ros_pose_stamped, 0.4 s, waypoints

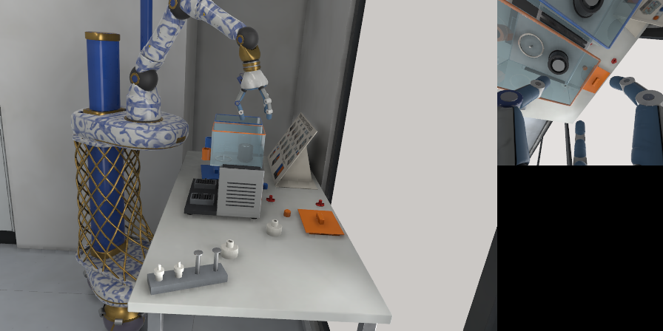R 606 -36 1090, 22 11 -97, 85 47 24, 101, tips 0 -59 147, 50 29 147, -50 29 147. Base. Camera 1162 -1249 1349, -41 86 -32, 89 45 9
pose: {position: {x: 0.6059, y: -0.0357, z: 1.0905}, orientation: {x: 0.504, y: 0.855, z: 0.104, w: 0.064}}
gripper: {position: 0.1007}
thumb: {thumb_x: 0.0000, thumb_y: -0.0589, thumb_z: 0.1472}
index: {index_x: 0.0502, index_y: 0.0292, index_z: 0.1469}
middle: {middle_x: -0.0503, middle_y: 0.0292, middle_z: 0.1472}
base: {forward: 0.0000, left: 0.0000, turn_left: 0.000}

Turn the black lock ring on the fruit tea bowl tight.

pose: {position: {x: 0.6372, y: -0.0192, z: 1.0899}, orientation: {x: 0.486, y: 0.823, z: 0.254, w: 0.151}}
gripper: {position: 0.1421}
thumb: {thumb_x: 0.0000, thumb_y: -0.0857, thumb_z: 0.1443}
index: {index_x: 0.0755, index_y: 0.0439, index_z: 0.1432}
middle: {middle_x: -0.0754, middle_y: 0.0439, middle_z: 0.1434}
